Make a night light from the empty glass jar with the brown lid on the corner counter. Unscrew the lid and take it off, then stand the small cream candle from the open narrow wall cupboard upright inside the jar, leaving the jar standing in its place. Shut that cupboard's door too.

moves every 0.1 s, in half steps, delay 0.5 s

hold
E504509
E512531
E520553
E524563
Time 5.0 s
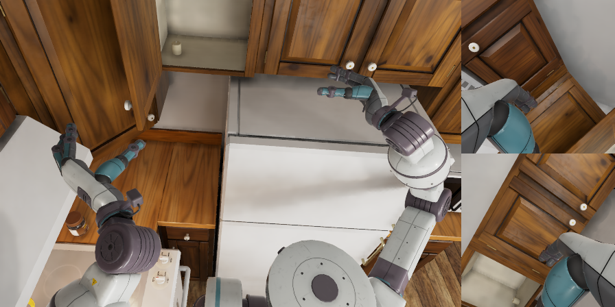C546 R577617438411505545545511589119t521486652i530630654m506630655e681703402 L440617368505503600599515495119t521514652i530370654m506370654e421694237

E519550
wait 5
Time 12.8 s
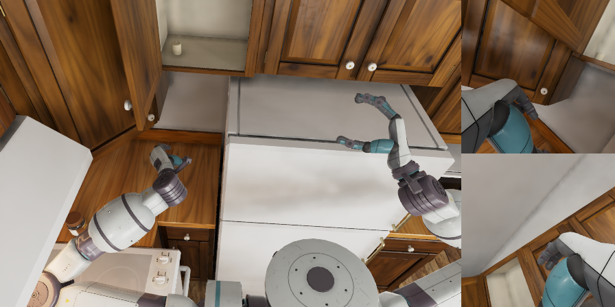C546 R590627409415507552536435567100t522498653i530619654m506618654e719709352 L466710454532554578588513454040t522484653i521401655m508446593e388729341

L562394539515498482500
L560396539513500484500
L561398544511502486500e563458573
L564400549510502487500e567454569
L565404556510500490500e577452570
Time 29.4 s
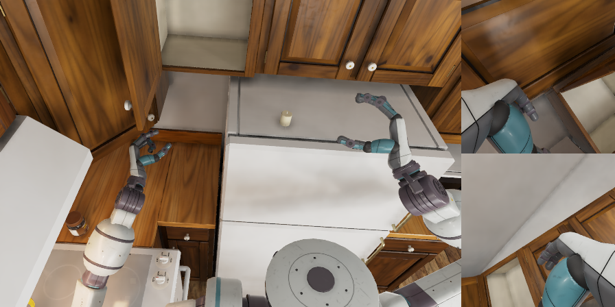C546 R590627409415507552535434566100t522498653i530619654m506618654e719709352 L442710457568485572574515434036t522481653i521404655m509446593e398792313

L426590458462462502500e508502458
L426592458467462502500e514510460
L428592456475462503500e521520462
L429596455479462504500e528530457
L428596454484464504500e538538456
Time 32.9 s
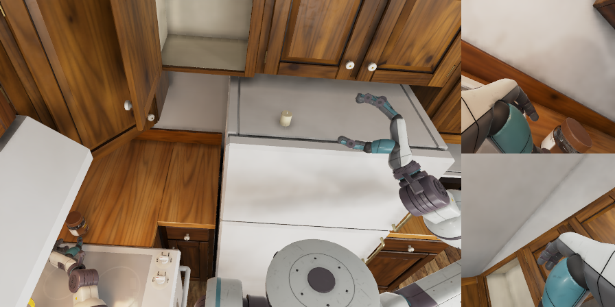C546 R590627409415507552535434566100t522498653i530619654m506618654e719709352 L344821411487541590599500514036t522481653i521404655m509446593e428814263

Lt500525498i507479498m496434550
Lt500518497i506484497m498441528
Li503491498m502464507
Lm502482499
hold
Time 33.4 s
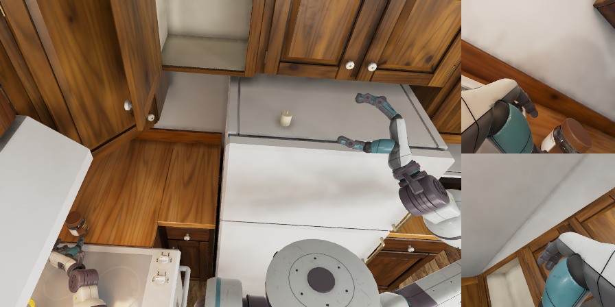C546 R590627409415507552535434566100t522498653i530619654m506618654e719709352 L344821410487541590599500514064t521496655i524386657m506437627e428814263

Le494494497
Le482476490
Le469456483
Le463446483
Le463444483
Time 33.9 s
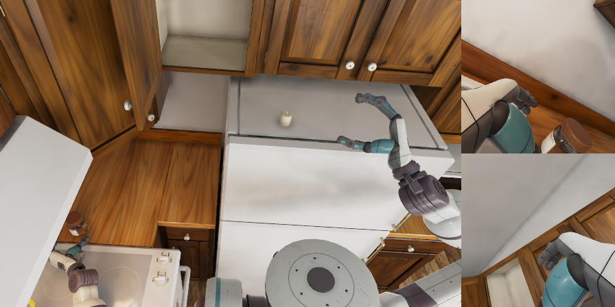C546 R590627409415507552535434566100t522498653i530619654m506618654e719709352 L344821410487541590599500514119t521514652i530370654m506371655e428814263

Le466448486
hold
hold
hold
hold
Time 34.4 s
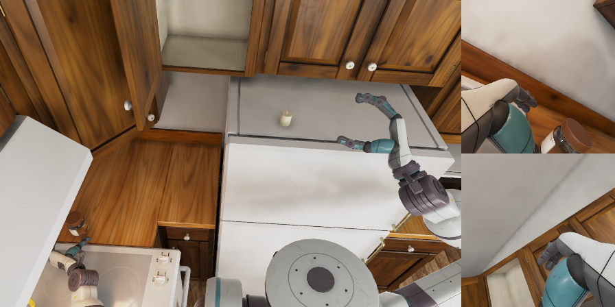C546 R590627409415507552535434566100t522498653i530619654m506618654e719709352 L344821410487541590599500514119t521514652i530370654m506370654e421804259

hold
hold
hold
hold
hold
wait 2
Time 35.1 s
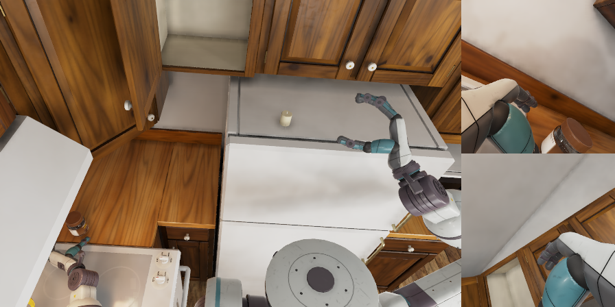C546 R590627409415507552535434566100t522498653i530619654m506618654e719709352 L344821410487541590599500514119t521514652i530370654m506370654e419800258

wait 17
L497510514500502500500t500492501i500505501m500504500e493498510
L496520530500506500500t500490501i500507501m500507500e487502524
L495530548500508500500i500507500e482506538
L496540558500510500500t500496500i500505500m500506500e480510548
L495538565500510500500t500497500i500501500m500501500e480512554
L493534564500508500500t500499500i500501500m500504500e480510557
L495524559e483510554
L497514554500502500500e486510551
L499510544e490510541
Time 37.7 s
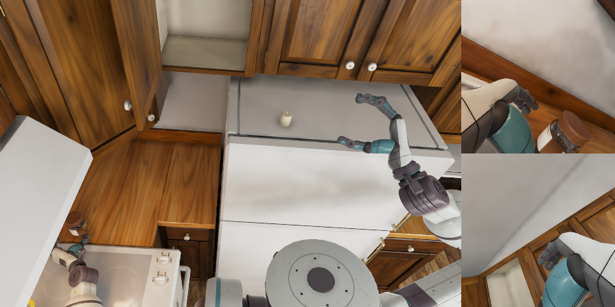C546 R590627409415507552535434566100t522498653i530619654m506618654e719709352 L343827419492541591600500509105t522504653i530379654m506377654e415802265

L497508534e493506533
L499502521e494502520
Le499500507
hold
hold
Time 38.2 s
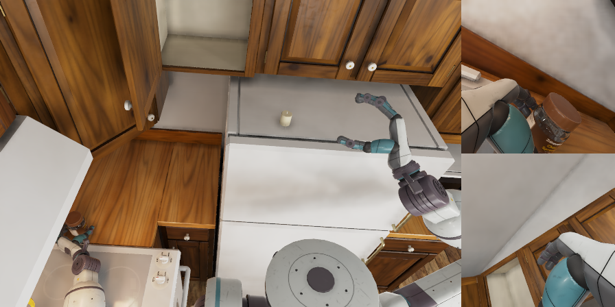C546 R590627409415507552535434566100t522498653i530619654m506618654e719709352 L342833434496541591600500505102t522503653i530381654m506381654e412804278

hold
L500502500
hold
L501500499
hold
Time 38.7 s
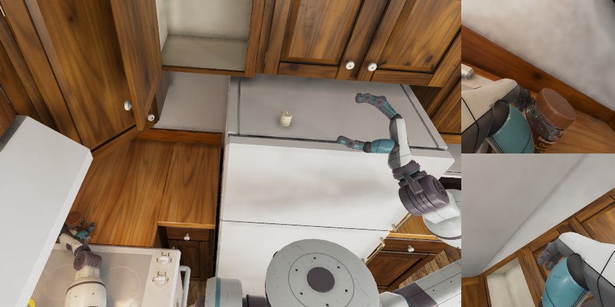C546 R590627409415507552535434566100t522498653i530619654m506618654e719709352 L342833436496541591600500505102t522503653i530381654m506381654e411805281

hold
hold
hold
Lt500494500i500504500m500504500
Lt500491500i500508500m500508500
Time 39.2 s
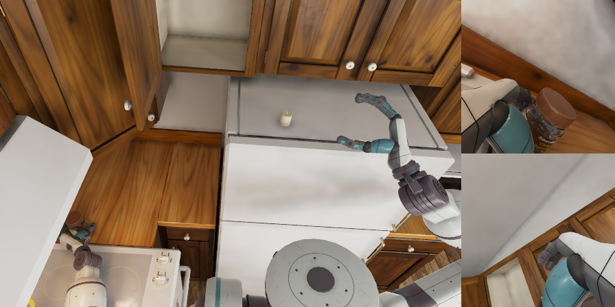C546 R590627409415507552535434566100t522498653i530619654m506618654e719709352 L342833436495541591600500505102t522503653i530381654m506381654e411805281

Lt500489500i500510500m500510500
Lt500489500i500510500m500510500
Lt500489500i500510500m500511500
Lt500489500i501500500m500499500
Lt500494500i500503500m499500500
Lt501482499i500512500m500505500
L500500500t502470495i499523498m500513498
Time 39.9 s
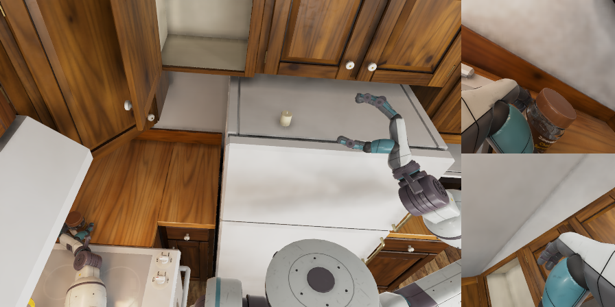C546 R590627409415507552535434566100t522498653i530619654m506618654e719709352 L342833436495541591600500505080t522491653i530391654m506390654e411805281

Lt502467494i500523498m500513498
Lt503463492i500526496m500517497
hold
Li499526496
Lt502463492
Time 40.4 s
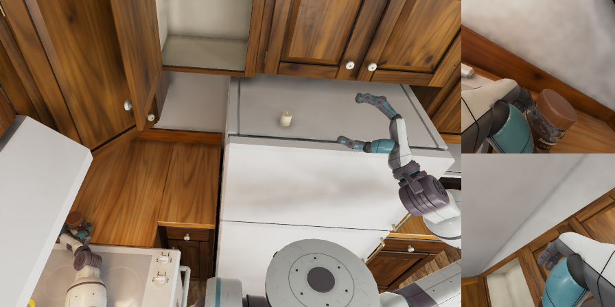C546 R590627409415507552535434566100t522498653i530619654m506618654e719709352 L342833436496541591600500505068t522483653i530397655m506394654e411805281

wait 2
L503480500
L503458500e484476493
L510430507503500503500e479466493
L524416513503502506500
L551412528504506510500
L575418541504508516500e500506514
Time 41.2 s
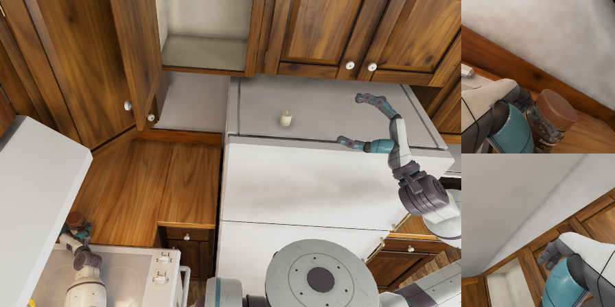C546 R590627409415507552535434566100t522498653i530619654m506618654e719709352 L342833436496541591600500505067t522484653i530398654m505395654e411804280

L589422546507508518500e506520520
L592420546507506518500e507522524
L592422541509506517500e507522524
L592412538510506518500e504518530
L592418532511506517500e502514530
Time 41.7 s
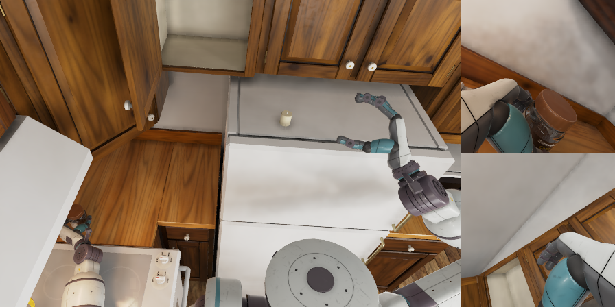C546 R590627409415507552535434566100t522498653i530619654m506618654e719709352 L349815440496539592600505503067t521484653i529398654m505395654e408800280

L592414532511506517500e500512534
L593416534510506516500e497508540
L593418531510504516500e493504544
L592416529510504516500e489498548
L593416528509506514500e488492552
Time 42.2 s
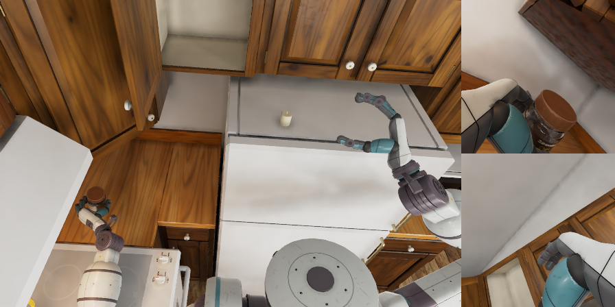C546 R590627409415507552535434566100t522498653i530619654m506618654e719709352 L375792451494531595597523499067t521484653i529398654m505395654e409805287

L593414528509506514500e483484557
L593416528507508513500e479478561
L593416528506508514500e475470562
L591414528504510516500e473462567
L591410528503510517500e471452569
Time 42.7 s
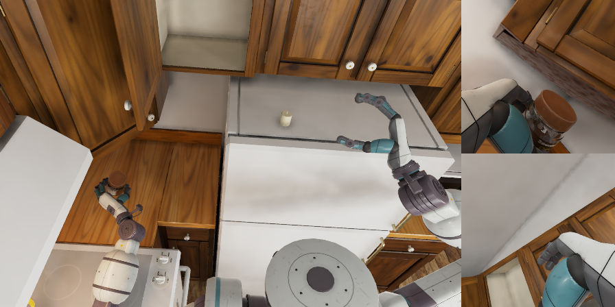C546 R590627409415507552535434566100t522498653i530619654m506618654e719709352 L397772459493522597594535498067t521484653i529398654m505395654e407806299

L591412525501512516500e471446569
L588406525500514517500e472438571
L586406524499514518500e473434569
L584404521500514520500e479436569
L581400518499514521500e500472576
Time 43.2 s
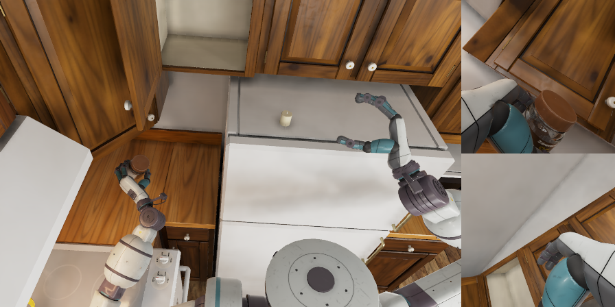C546 R590627409415507552535434566100t522498653i530619654m506618654e719709352 L420750466497517599588547495067t521484653i529398654m505395654e401798316

L576398514499516521500e507480575
L574398511499516521500e513486575
L571394505500516523500t504461492i500524497m501515498e514482573
L572394498502518521500e512470571
L572392490502518521500e503450562
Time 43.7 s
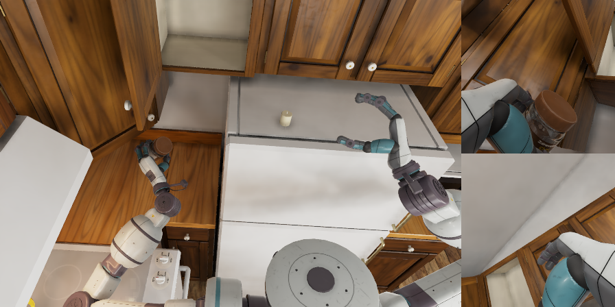C546 R590627409415507552535434566100t522498653i530619654m506618654e719709352 L443727472504517598578561487067t521484653i529398654m505395654e397784336

L571390486503518523500e502440558
L572388478504516521500e502440558
L572396473503516520500e507442558
L573396466503516520500e512442559
L576398463503516520500e516440561
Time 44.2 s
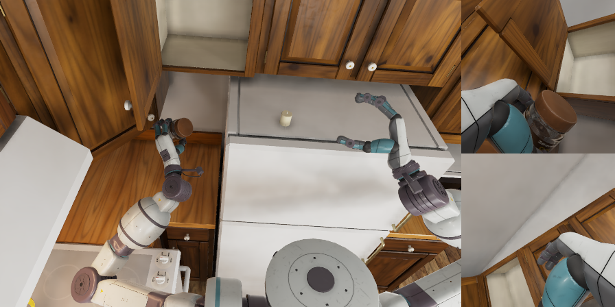C546 R590627409415507552535434566100t522498653i530619654m506618654e719709352 L462701473513520597563574477067t521485653i530399654m506395654e400777355

L580406459502516518500e524438566
L583408456500514520500e531432571
L589412453499512521500e540424576
L595418450497510520500e550416580
L599426449496508521500e560408582
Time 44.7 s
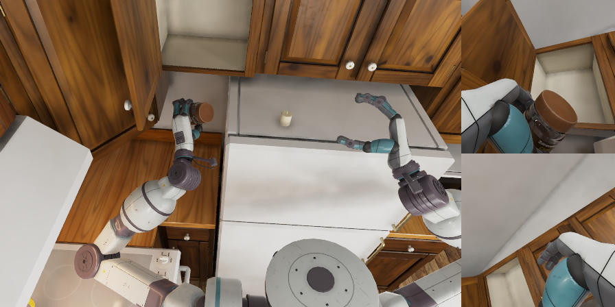C546 R590627409415507552535434566100t522498653i530619654m506618654e719709352 L481674467521521595544585471067t521485653i530399655m506396654e403761371

L602430449494504523500t505461492e568400582
L606438447494502523500e575392575
L610442446494502523500e582388568
L611448444496502524500e585388556
L610450446497502525500e586390546
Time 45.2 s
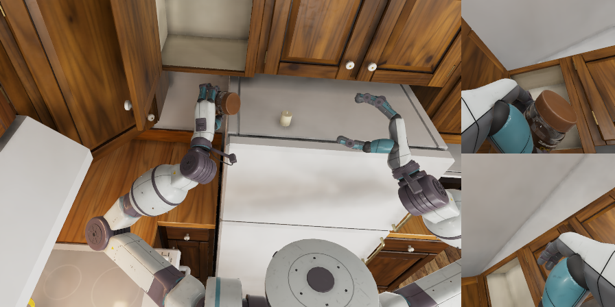C546 R590627409415507552535434566100t522498653i530619654m506618654e719709352 L503653455526527593525591466067t521485653i530399655m506396654e414741391

L611454444499502524500e591390536
L611458444499500524500e591392528
L604464449502500524500e575392507
L590470454502500521500t502461491m501513498e566406498
L565480463501500516500e554436500
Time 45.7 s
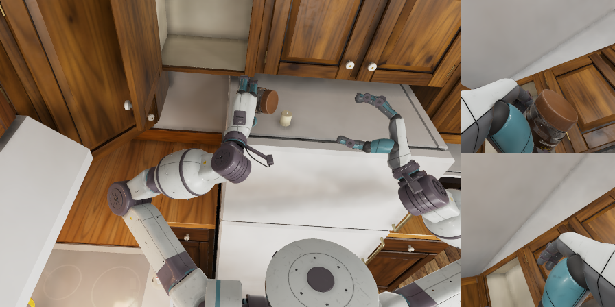C546 R590627409415507552535434566100t522498653i530619654m506618654e719709352 L530639442520536591505592462067t523485654i530399655m506396654e435712407

L544486473501500510500e544458501
L520492489e521478498
L504496499
L499498501500502500500
hold
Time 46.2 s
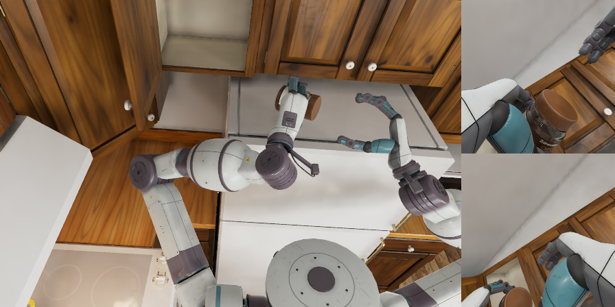C546 R590627409415507552535434566100t522498653i530619654m506618654e719709352 L556630430511539591487592462067t523485653i530399655m506396654e455688410

R500500500 Lt501461492
R487500507
R472502520
R455504531500498500500
R446504537
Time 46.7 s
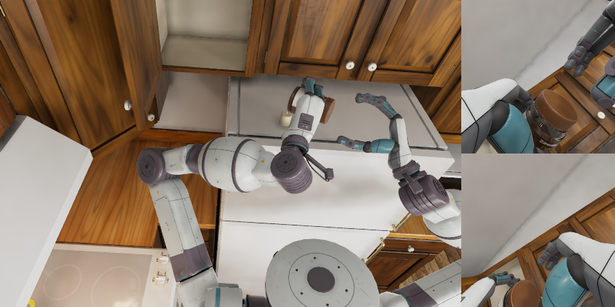C546 R590627409415507552535434566100t522498653i530619654m506618654e719709352 L560629427510539591483591463067t523485653i530399655m506396654e457685410

R452504534499498499500 Lt501462492i499522497
R463504526 L499498499
R483502511
R494500500
R501498496503500500500
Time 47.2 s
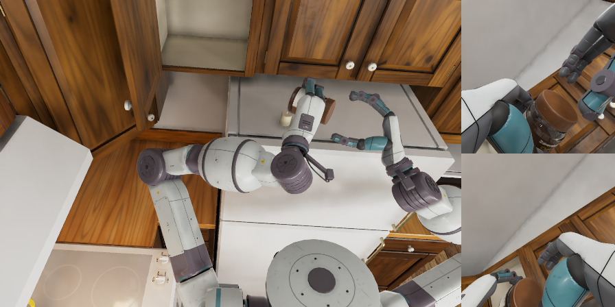C546 R584627413414507551535434567100t522498653i530619654m506618654e714706361 L560629427510539591483591463067t522485653i530399655m506396654e457685410

Re503498494
R500500500500500500500
hold
Rt500503500i500497500m500499500
Rt500506500i500493500m500495500
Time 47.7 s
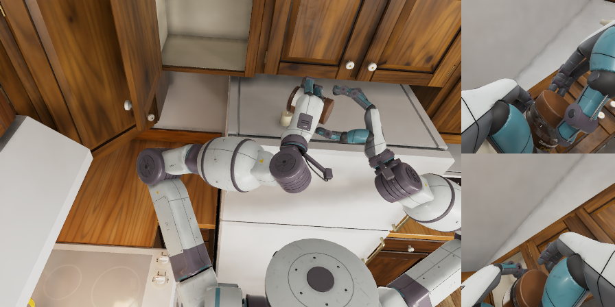C546 R577628418414508551534434567100t522498653i530619654m506618654e711705367 L560629427510539591483591463067t522485653i530399655m506396654e457685410

Rt500509500i500490500m500492500
Rt500510500i500490500m500490500
R500500500t500511500i500490500m500489500
Rt500511500i500490500m500489500
Rt500498500i500489500m500489500
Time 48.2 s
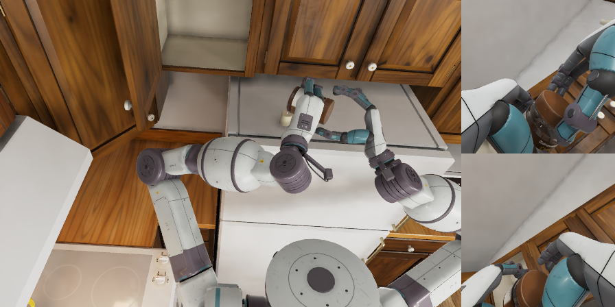C546 R577628418414508551534434567097t522500653i530617654m506618654e711704366 L560629427510539591483591463067t522485653i530399655m506396654e457685410

Ri500495500m500489500
Rt500497500i500501500m500499500 L500498497500500500500
Rt500517500i500495500m500500499
Rt501533497i500485498m500496498
Rt502541493i500476496m500488497
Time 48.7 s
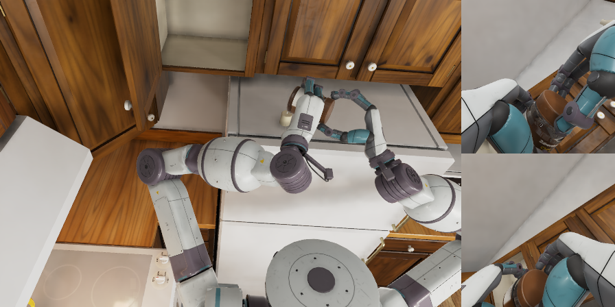C546 R577628418414508551534434567069t521512653i530600654m506601654e711704366 L560629427510539591484591463067t522485653i530399655m506396654e457685410

Rm500486497
Rt502538493i499473495m500484497
hold
hold
hold
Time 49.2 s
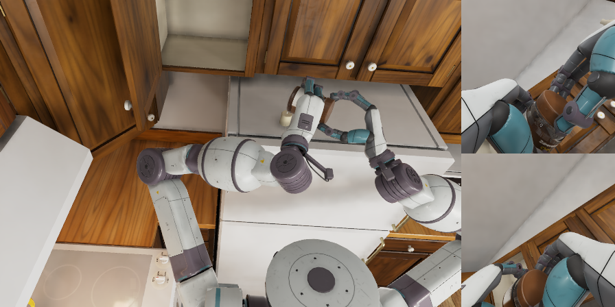C546 R577628418414507551534434567065t522513653i530598654m506599654e711704366 L560629427510539591484591463067t522485653i530399655m506396654e457685410

R499500499508498494500
R499500499520498489500
R500500500532498481500
R501500499542496474500
R500500497555494467500t495540492m502488497e518532482
R499500496566492462500t490540492
R499502496579492454500 L501500499
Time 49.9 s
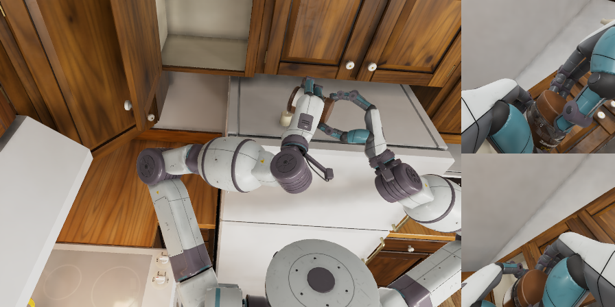C546 R577628418414508551531429563064t524512654i529597654m505596654e712706366 L560629427510539592484591463067t522485653i530399655m506396654e457685410

R499500496587490452500t488540492 L501496499494500503500
R500504497589490450500
R500504500587490449500t499539492
R499502499587490449500e490472507
R499502499586490450500
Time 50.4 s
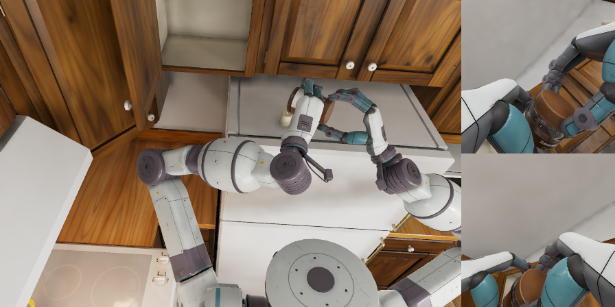C546 R577628417415508551503402522063t525513654i529597655m505596654e715712362 L560629427510538592484592464067t523485653i530399655m506396654e457686410

R499504501585492449500t504539493i500475495
R499500501585492449500
R500502500585492449500
R499502499585492449500e463442528
R499500499586492447500
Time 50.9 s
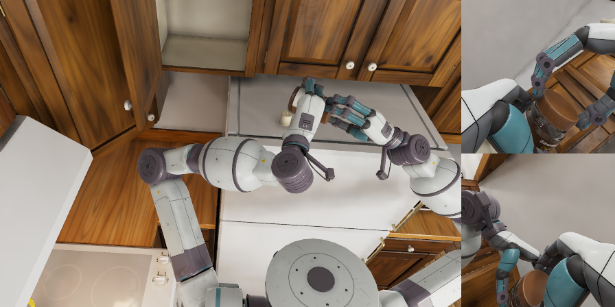C546 R577629417414507551463423448064t518513653i530596655m506598655e715709363 L560629427509540591483591462067t522485653i530399655m506396654e458685411

R499498499585492446500
R499504501583494447500t505539493
R499500501583494447500e465436504
R501500501583494447500
R500498500585494446500
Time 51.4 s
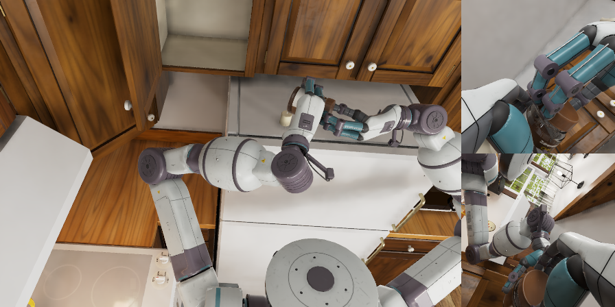C546 R577629417414506551449501414064t519513653i531596655m506598655e707696369 L560628427509539591484591462067t522485653i530399655m506396654e458684410

R499498499585494446500
R499498499583494447500e483456483
R500498500583494447500t505540492m500485496
R500498500585494449500
R500498500586496447500e500476475
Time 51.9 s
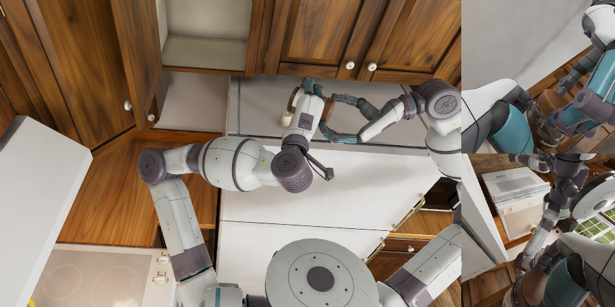C546 R578630418414506551472577443064t520513653i531596655m506598655e699683371 L560629428509540591484591462067t522485653i530399655m506396654e458685410

R500498500585496449500
R499496499585496449500e515494470
R499498499586494450500 Lt500462492i499521497m501512499
R499498499586494450500
R500498500585494452500e528526477 L501500499
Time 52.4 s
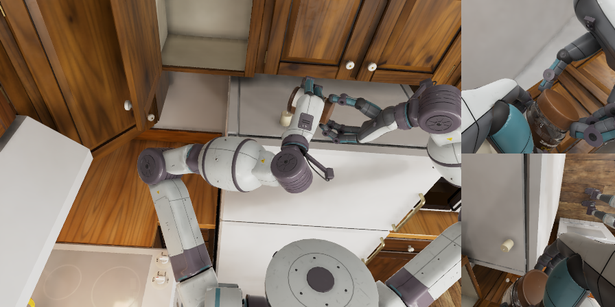C546 R578629418414507550515598513064t521513653i531597655m506597655e697675366 L560629428510540591484591462067t522485653i530399655m506396654e458685410

R501496499579496454500
R504498496571496460500
R503496494556496469500
R501500496541496479500
R500500497523498489500
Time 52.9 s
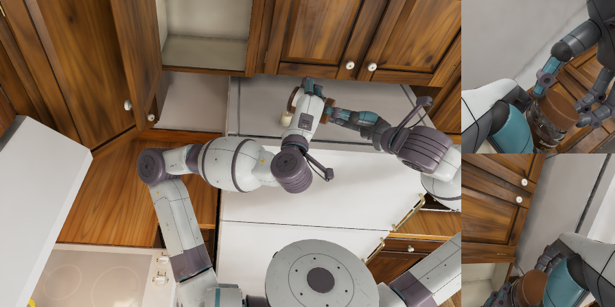C546 R578629418414508550549540578064t522513653i531597655m506597654e702678360 L560629428510540591484591462067t521485653i530399655m506396654e458685410

hold
hold
hold
R513500493
R527498484e518512476
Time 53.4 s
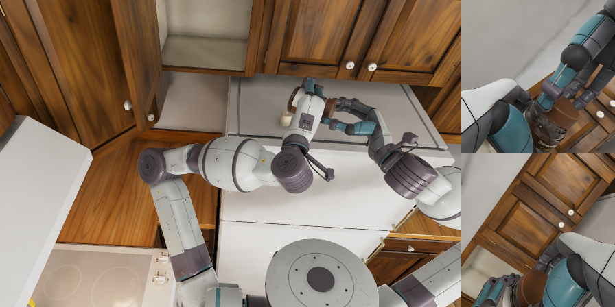C546 R579628417414508551551498586064t522513653i531597655m506597654e708685357 L560629427510540591483591462067t521485653i530399655m506396654e458685410

R539496477e525518466
R547494473t504539493m500486497
R555500473500500494500
R564504481499500487500
R574518508494500472500
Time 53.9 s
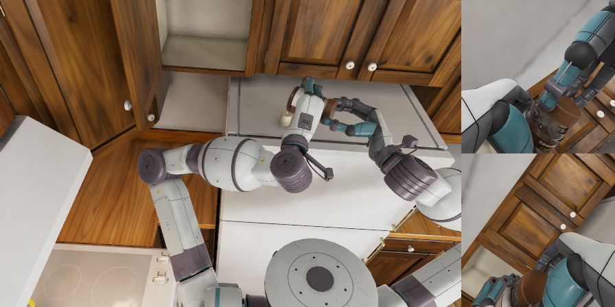C546 R581628417414508551551498586064t522513653i531597655m506597654e709686355 L560629428510540591483591462067t521485653i530399655m506396654e458685410

R575532535490500456500 L500500500501500499500
R560538556488496446500e501506499 Lt503463492
R537540571486494443500e489486517
R513538578484490442500e475472540
R499538581483488441500e463460551
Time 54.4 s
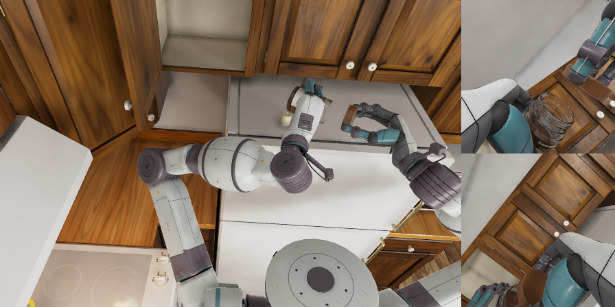C546 R596629412416516551551494586064t523513653i531597655m506597655e716694346 L560629427510540591483591462067t520485653i530399655m506396655e457685410

R498538579483486441500
R500536576484484442500 L496496501
R503538574483482444500 L483498509507502499500
R503540574481480445500 L462500519511506497500
R498542576480480446500e441458557 L428496530506516494500e415572486
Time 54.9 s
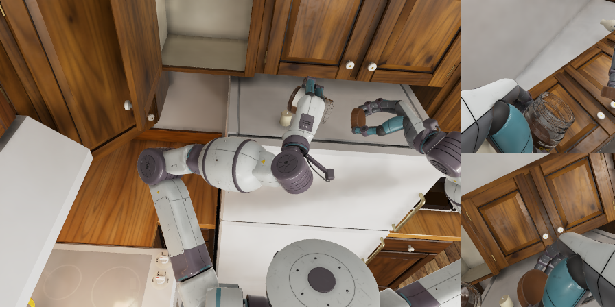C546 R606642429432561540538483591064t523513653i531597655m506597655e713691352 L560629427510539591484591463067t521485653i530399655m506396655e457685410

R489542576480480446500 L401488534491522492500e402572474
R486538571481480448500 L391480527473518482500
R492536559483482452500 L404474517459506470500
R504542541487486465500 L432474509462492468500
R513548524493492479500 L458478506472482469500
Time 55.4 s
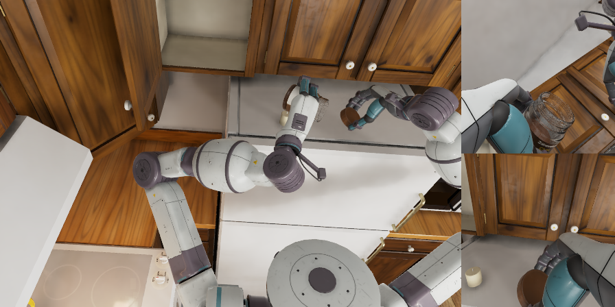C546 R609654448465592517513487598064t523513653i531597655m506597655e700681367 L554629431515535593483593468067t521485653i530399655m506396655e448693409

R514548511496496490500 L476486504484480476500
R507538504 L484490504493484484500
R497522500 L487496504497490492500
Rt502540492i498474494m501486497
Lt504463492
